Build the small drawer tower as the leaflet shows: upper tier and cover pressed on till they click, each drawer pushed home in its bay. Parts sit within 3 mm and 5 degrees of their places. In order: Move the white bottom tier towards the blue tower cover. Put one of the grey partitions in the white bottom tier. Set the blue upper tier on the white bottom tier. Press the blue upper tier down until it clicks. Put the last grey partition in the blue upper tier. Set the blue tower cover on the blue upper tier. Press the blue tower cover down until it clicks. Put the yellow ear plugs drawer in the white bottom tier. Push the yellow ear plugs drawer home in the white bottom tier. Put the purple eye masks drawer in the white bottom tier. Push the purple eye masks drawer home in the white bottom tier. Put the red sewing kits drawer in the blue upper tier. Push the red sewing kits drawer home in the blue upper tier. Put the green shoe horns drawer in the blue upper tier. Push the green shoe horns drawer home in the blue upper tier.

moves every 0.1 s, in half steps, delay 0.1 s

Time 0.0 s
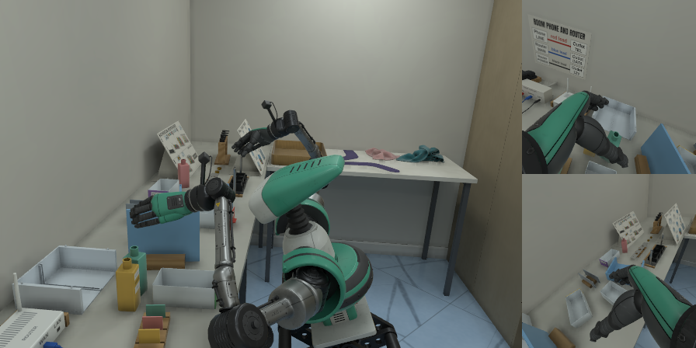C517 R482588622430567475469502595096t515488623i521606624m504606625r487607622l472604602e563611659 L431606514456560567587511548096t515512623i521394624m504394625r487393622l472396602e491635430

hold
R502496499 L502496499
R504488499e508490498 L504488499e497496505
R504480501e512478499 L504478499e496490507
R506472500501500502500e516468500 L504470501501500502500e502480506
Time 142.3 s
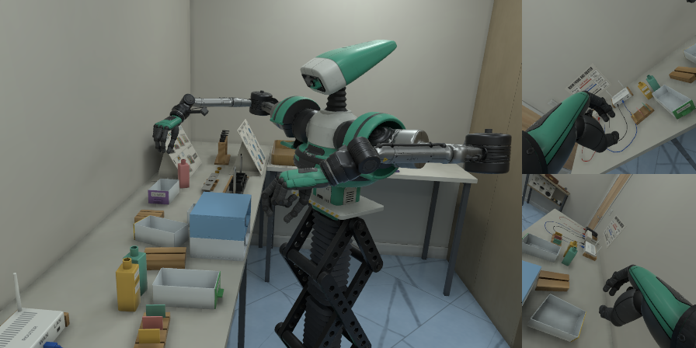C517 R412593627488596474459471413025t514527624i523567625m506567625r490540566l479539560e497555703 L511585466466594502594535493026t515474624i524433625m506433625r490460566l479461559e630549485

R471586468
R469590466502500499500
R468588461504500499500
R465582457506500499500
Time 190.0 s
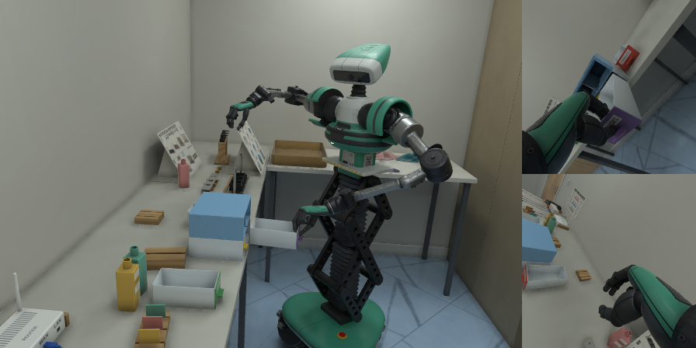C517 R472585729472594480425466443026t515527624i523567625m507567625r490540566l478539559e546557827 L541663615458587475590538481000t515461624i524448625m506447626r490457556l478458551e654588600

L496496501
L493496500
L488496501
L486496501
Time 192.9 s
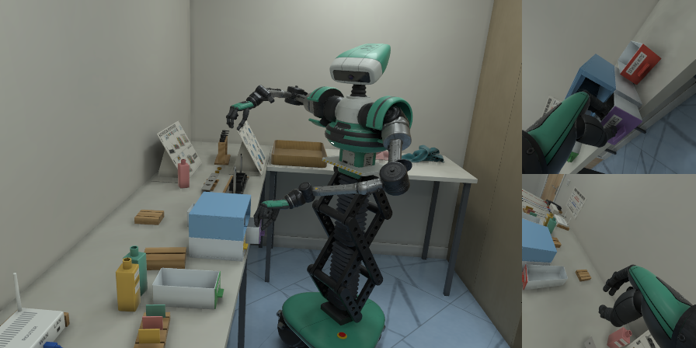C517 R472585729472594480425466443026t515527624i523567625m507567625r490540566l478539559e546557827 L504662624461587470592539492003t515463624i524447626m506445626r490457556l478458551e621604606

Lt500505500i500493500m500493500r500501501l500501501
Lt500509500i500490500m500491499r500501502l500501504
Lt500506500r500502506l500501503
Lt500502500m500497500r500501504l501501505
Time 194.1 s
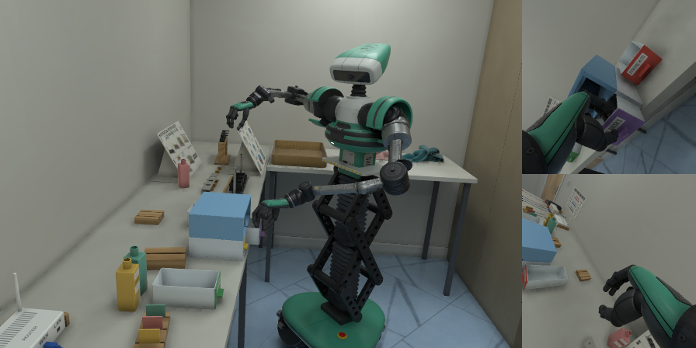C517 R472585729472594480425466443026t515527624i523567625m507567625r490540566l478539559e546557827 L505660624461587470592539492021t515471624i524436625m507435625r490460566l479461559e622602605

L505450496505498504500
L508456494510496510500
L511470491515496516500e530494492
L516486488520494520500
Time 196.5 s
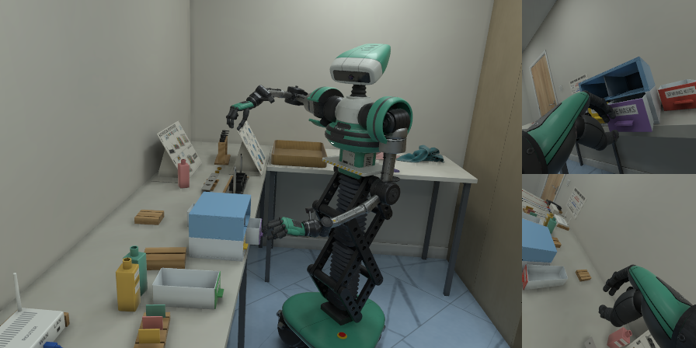C517 R472585729472594480425466444026t515527624i523567625m507567625r490540566l478539559e546557827 L506667617418557505554573541021t515471625i524436625m507435625r490460566l479461559e629635660

L450498511
L460498508
L474498505
L485498504
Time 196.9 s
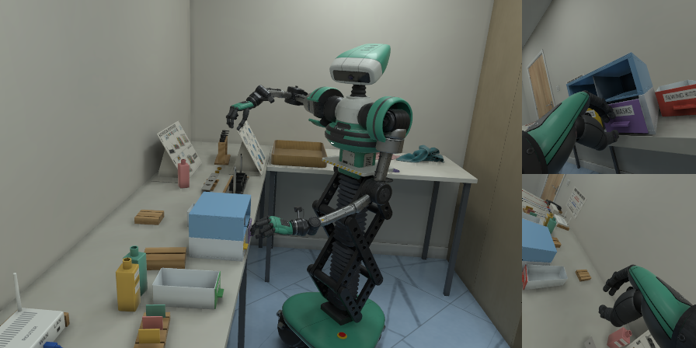C517 R472585729472594480425466444026t515527624i523567625m507567625r490540566l478539559e546557827 L497667619418557505554573541021t515471625i524436625m507435625r490460566l479461559e621634660

L494500502
L497500500
hold
hold
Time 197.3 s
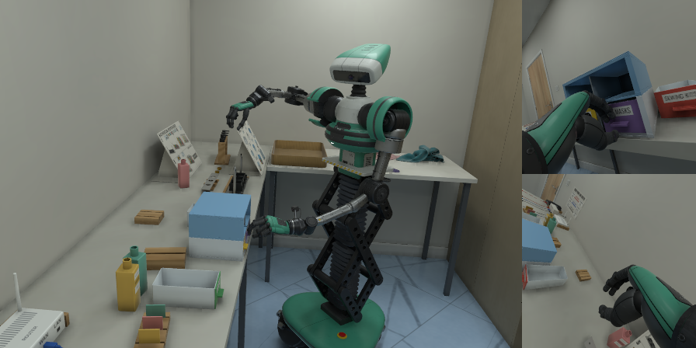C517 R472584729472594480425466443026t515527624i523567625m507567625r490540566l478539559e546557827 L496667619418557505554573541020t515471625i524437625m507435625r490460566l479461559e620634660

hold
L512498499
L524494499t500502500i499496501m500498500
L534482502498502497500i499496500m500497500
L539468508494504492500
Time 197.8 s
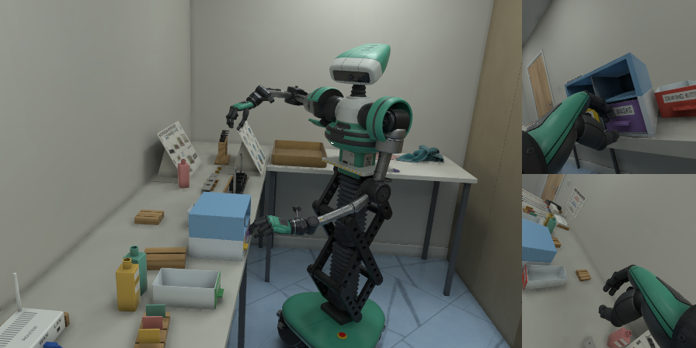C517 R472585729472594479425466443026t515527624i523567625m507567625r490540566l478539559e546557827 L501665619419558505555573540024t515473625i523433626m507434625r490460566l479461559e626634658

L533454523490506487500i500499500
L519442538489508486500
L514440557487508483500e552438341
L516448576483510478500
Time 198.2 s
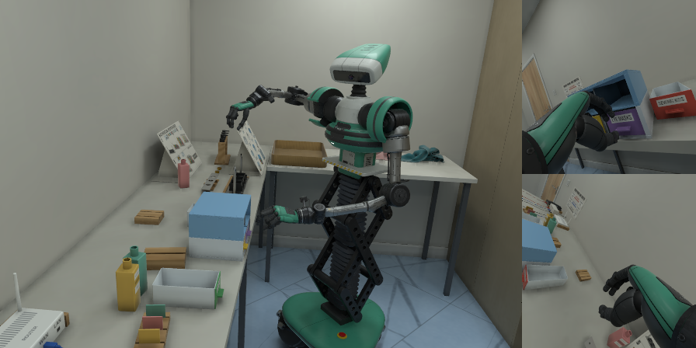C517 R472584729472594479425466443026t515527624i523567625m507567625r490540566l478539559e546557827 L506655625425566504563570533026t515473625i523432626m507433625r490460566l479461559e641627633

L519464591481512475500
L521472597481512475500
L519476601481512475500
L518482602479514473500
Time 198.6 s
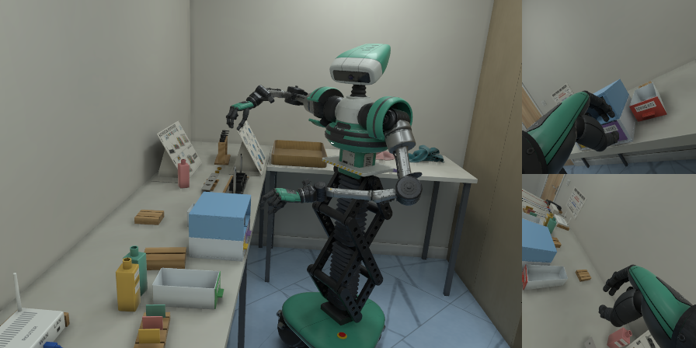C517 R472585729472594480425466443026t515527624i523567625m507567625r490540566l478539559e546557827 L511648645438578499577561518026t515473625i523432626m507432625r490460566l479461559e638617617

L501488587479514476500
L477492563481512479500e429498499
L449496532483510481500
L423498501483510481500
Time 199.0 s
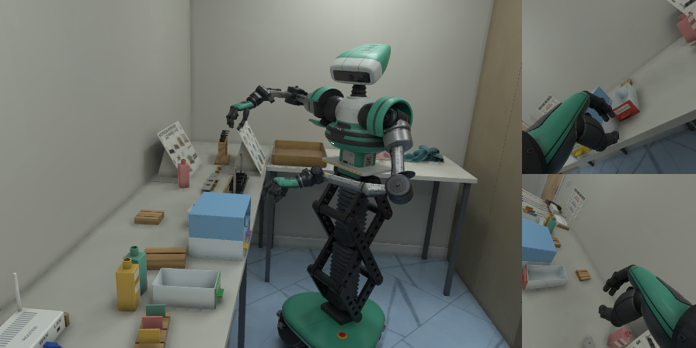C517 R472584729472594480425466444026t515527624i523567625m507567625r490540566l478539559e546557827 L509647661453588490588548500026t515473625i523432626m507432625r490460566l479461559e623616617

L405500482482510483500
L398502475482510483500
L399502474483510485500e403460511
L405500475485508487500e409458517
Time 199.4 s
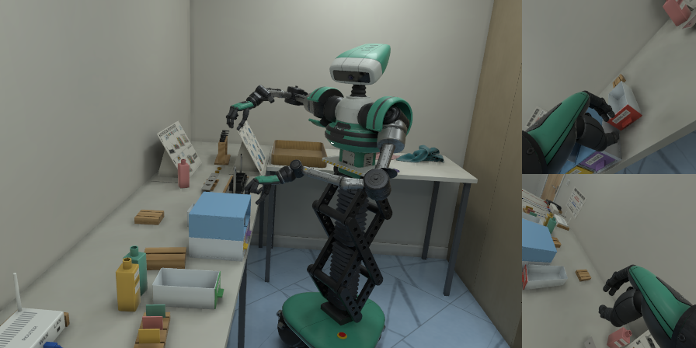C517 R472584729472594480425466444026t515527624i523567625m507567625r490540566l478539559e546557827 L488648657463591481593535488026t515473625i523432626m507432625r490460566l479461559e602610620

L423502478487506490500e429466519
L446502486492504493500
L467500490495502496500
hold
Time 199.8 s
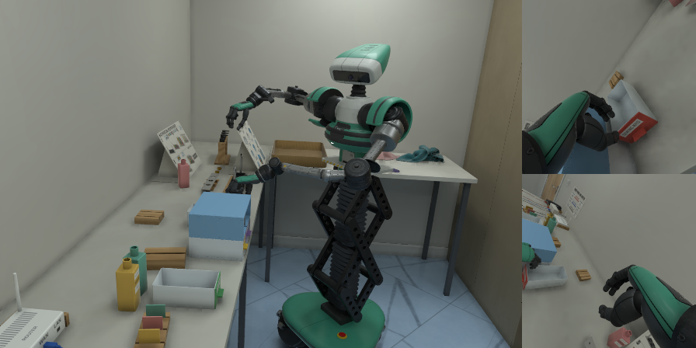C517 R472585729472594480425466443026t515527624i523567625m507567625r490540566l478539559e546557827 L476649654468592475594528483026t515473625i523432626m507432625r490460566l479461559e590604624

hold
hold
hold
hold
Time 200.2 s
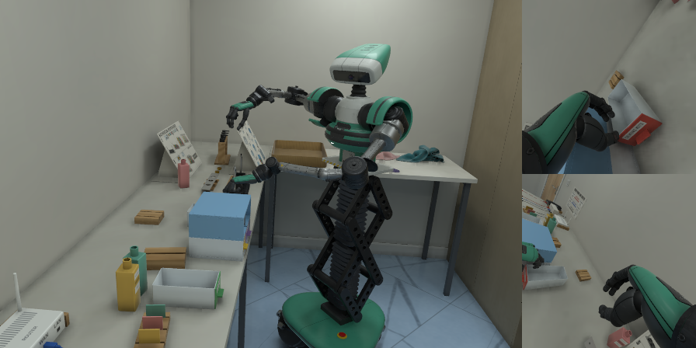C517 R472584729472594480425466443026t515527624i523567625m507567625r490540566l478539559e546557827 L475649653468591475594528482026t515473625i523432626m507432625r490460566l479461559e590604624

L500508503500502500500
L499520506
L499538508500502500500
L499550508
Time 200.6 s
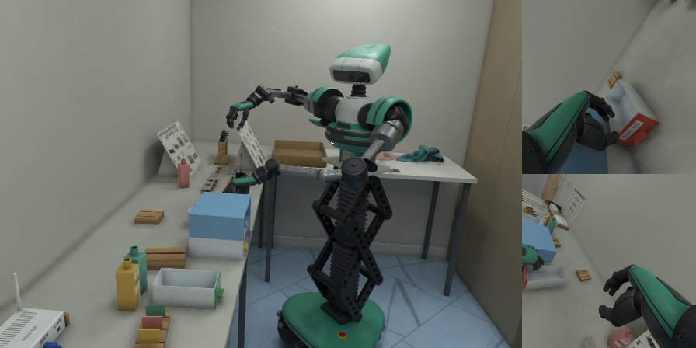C517 R472585729472594480425466444026t515527624i523567625m507567625r490540566l478539559e546557827 L475655655468591475594528481026t515473625i523432626m507432625r490460566l479461559e590606625

L499552506500502500500
L500546503
L502532499
L503520500
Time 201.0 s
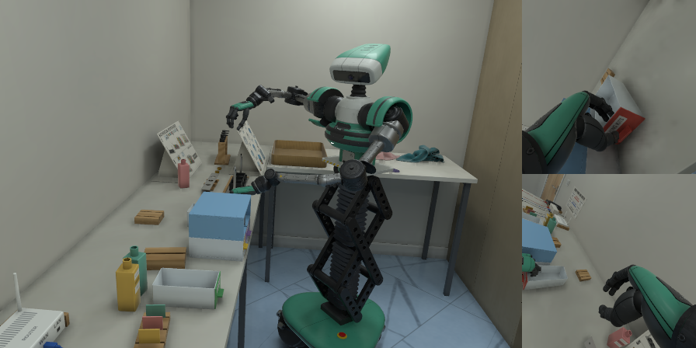C517 R472585729472594480425466444026t515527624i523567625m507567625r490540566l478539559e546557827 L475663655468591475594528480026t515473625i523432626m507432625r490460566l479461559e590609629

L500508500
L500502500
hold
Lt500496500i500504500m500503500
Lt500493500i500506500m500505500
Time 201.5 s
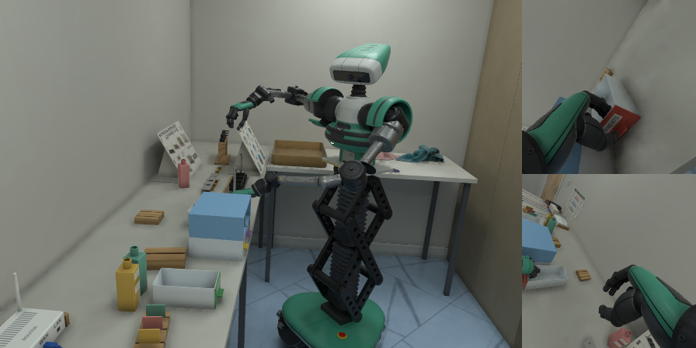C517 R472585729472594480425466443026t515527624i523567625m507567625r490540566l478539559e546557827 L475664655468591475594528480022t515471625i523435626m507434625r490460566l479461559e590610630

Li500506500m500505500
Lt500494500i500507500m500506500
Lt500494500i500506500m500505500
Lt500494500i500507500m500506500
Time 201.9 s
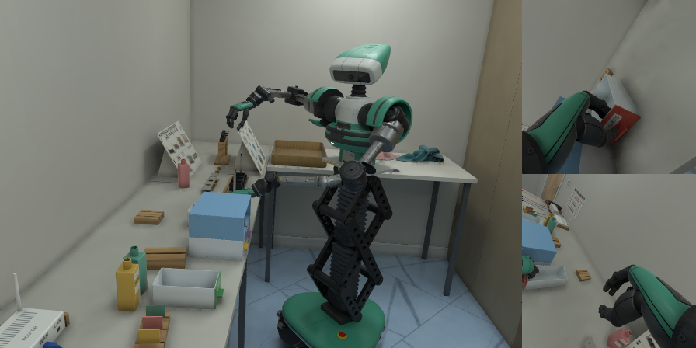C517 R472585729472594480425466443026t515527624i523567625m507567625r490540566l478539559e546557827 L475664655468591475594528480008t515464625i523442626m507440626r490460566l479461559e590610629

Lt500494500i500507500m500506500
Lt500494499i500506499m500506499
Lt500497499i500504499
Lt501489496i499506497m499503498
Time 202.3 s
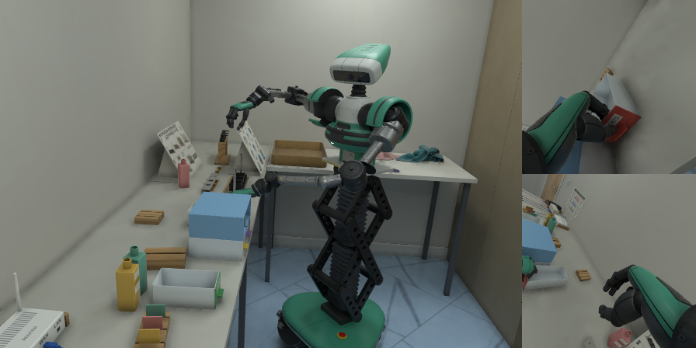C517 R472585729472594480425466443026t515527624i523567625m507567625r490540566l478539559e546557827 L475664655468591475594528480000t515461625i524446626m507446626r490460566l479461559e590610629

Lt502481492i498509496m499506496r500500497l500500497
Lt503476490i497512495m499509495l501500497
Lr500500497
L500498500t503479491r500500497l501499498
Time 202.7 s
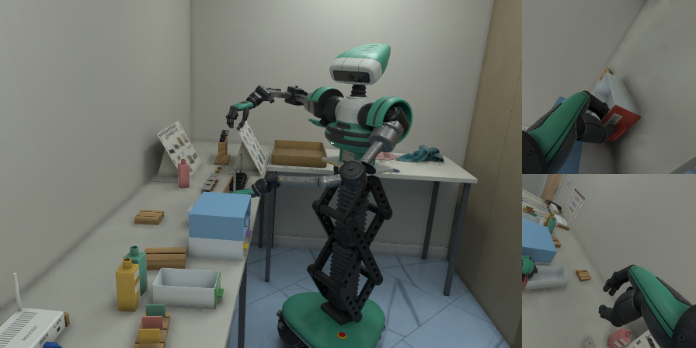C517 R472585729472594480425466443026t515527624i523567625m507567625r490540566l478539559e546557827 L475664655468591475594528480000t515459624i525447626m506445625r490460562l479461556e590610629

L500494500l500500498
L500484500r500500497l500500498
L504468502r500500497l500500498
L506454505e503486480
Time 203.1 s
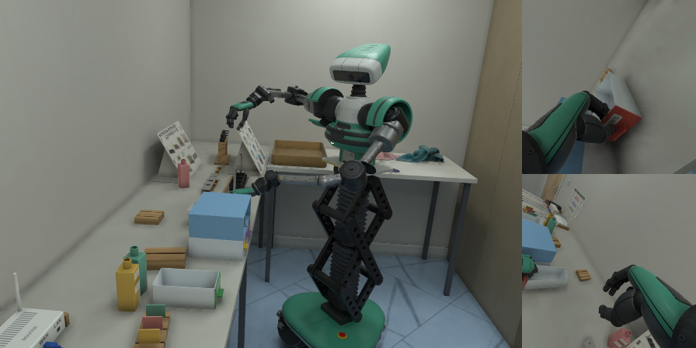C517 R472585729472594480425466443026t515527624i523567625m507567625r490540566l478539559e546557827 L476660655468591475594528480000t514459624i525448626m506445626r490460559l479460553e590609628

L510440510r500499498l500499498e502482476
L511430511e502480476
L514424515m499512494r499499498e501480479
L515422513e500480480
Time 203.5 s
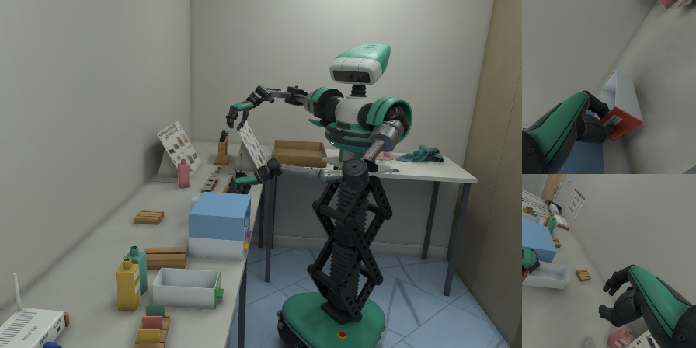C517 R472584729472594479425466443026t515527624i523567625m507567625r490540566l478539559e546557827 L478645658468591475594528480000t514459624i525448626m507444626r490459557l478459552e591605623

L514422515r499499499l500499499e498480481
L513422513e496478485
L514422512e495478486
L516424511e496478485
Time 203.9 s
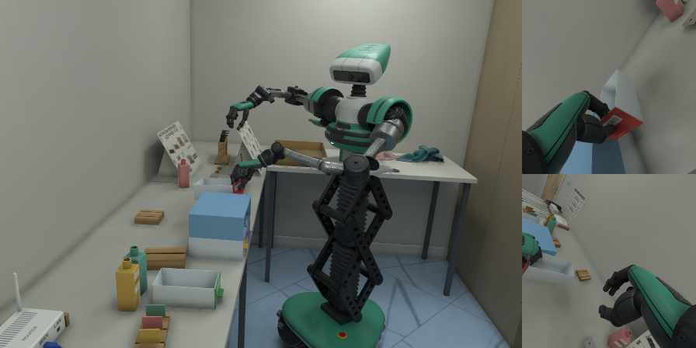C517 R472585729472594479425466443026t515527624i523567625m507567625r490540566l478539559e546557827 L481628661468591475594528480000t514459624i525448626m507444626r490458556l478458551e590600620

L526436501t505479491r500499499e505482481
L537442486501498502500e519482473
L554458466501496502500
L568472451500496500500
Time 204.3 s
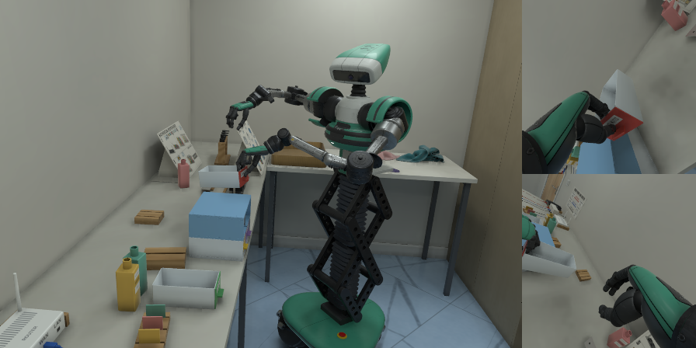C517 R472585729473594479425466443026t515527624i523567625m507567625r490540566l478539559e546557827 L491617656467591475594529482000t514459624i525448626m507444626r490457556l478458551e594597614

L576482442
L579486439500496500500
L578490438
L578492438502496499500t506479491m498513493
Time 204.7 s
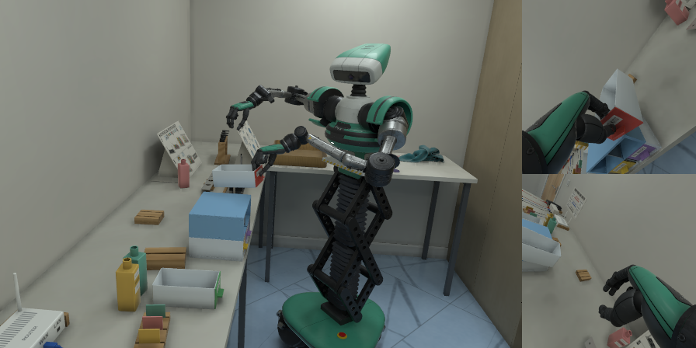C517 R472585729472594479425466443026t515527624i523567625m507567625r490540566l478539559e546557827 L505615644468591474594529483000t514459624i525448625m507444626r490457556l478458551e611595603

L579492439502496499500e595468463
L581494438500496500500e600462469
L580494436500496500500e605456475
L580494436500496500500e606446484
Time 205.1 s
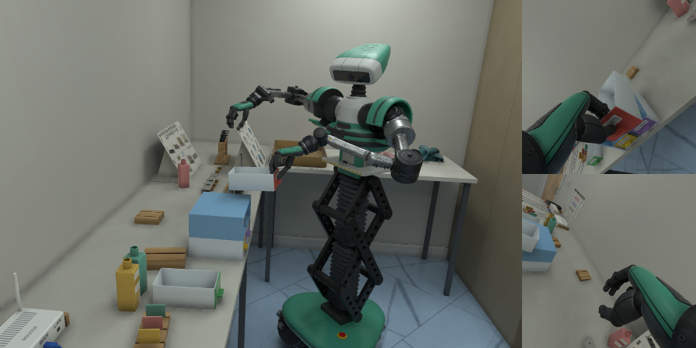C517 R472585729472594479425466443026t515527624i523567625m507567625r490540566l478539559e546558827 L522613631469591473595529486000t514459624i524448626m504445625r490457556l478458551e633587596

L580496436500496500500e609438494
L578496438500496500500e608426503
L576496442500496500500
L570496446
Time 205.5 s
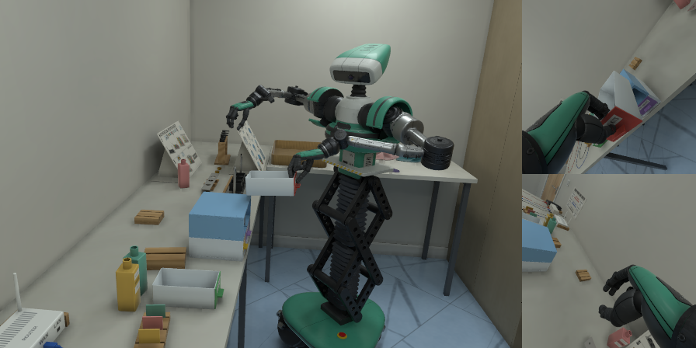C517 R472585729472594479425466443026t515527624i523567625m507567625r490540566l478539559e546558827 L539612617469591472595529489000t514460624i524448626m504445625r490457556l478458551e656572596

L551496458502498499500
L534498472
L517498487500498500500
hold
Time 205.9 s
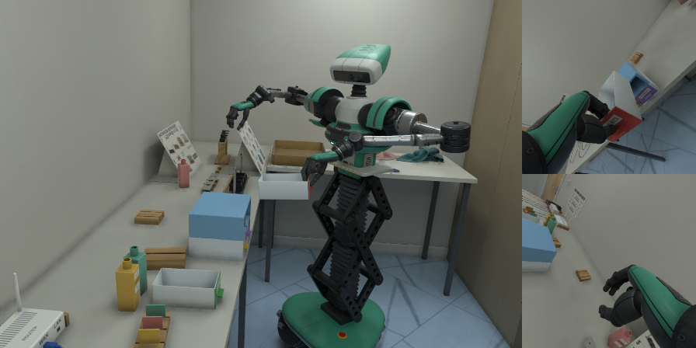C517 R472584729472594480425466443026t515527624i523567625m507567625r490540566l478539559e546558827 L547612611470591472595528490000t514460624i524448626m504445625r490457556l478458551e666561600

hold
hold
L496506485500498500500t507478491i496512495m501512493
L491514469500496503500
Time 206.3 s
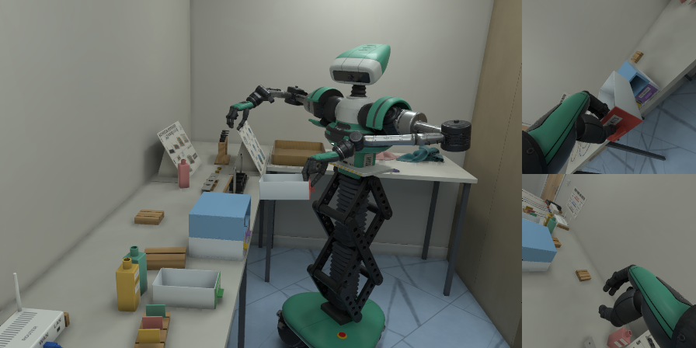C517 R472585729472594480425466443026t515527624i523567625m507567625r490540566l478539559e546558827 L547612609471591472596528491000t514459624i524448626m505445625r490457556l478458551e665562599

L486534455499492506500
L484554447499488506500
L485572451499488506500
L488582461500488507500
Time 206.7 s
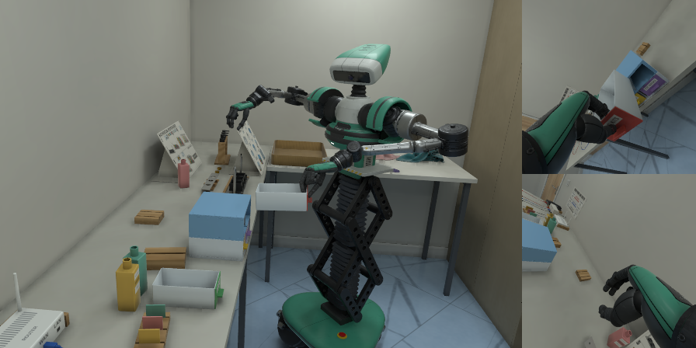C517 R472585729472594480425466443026t515527624i523567625m507567625r490540566l478539559e546558827 L543626598470590469595532499000t515460624i524448626m507445625r490457556l478458551e662567598

L493584475499488508500
L497578487498488507500
L499558496498490504500
L499538498500494503500
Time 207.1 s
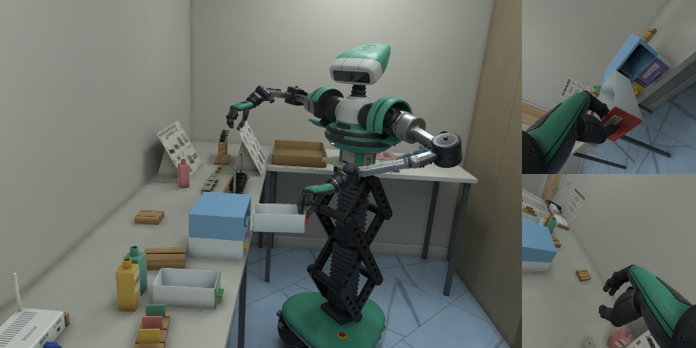C517 R472585729472594480425466443026t515527624i523567625m507567625r490540566l478539559e546558827 L542641595469589467593535506000t515460624i524448626m507445625r490457556l478458551e659575598

L500520500
L500508500
hold
hold
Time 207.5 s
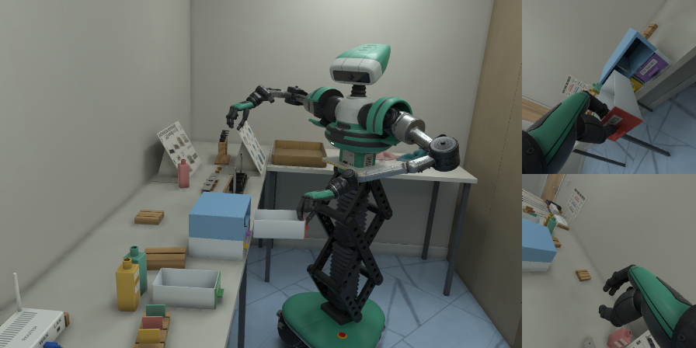C517 R472585729472594480425466443026t515527624i523567625m507567625r490540566l478539559e546558827 L542643595469589467593535506000t515460624i524448626m507445625r490457556l478458551e658577598

hold
hold
L496498501498498501500
L490500503
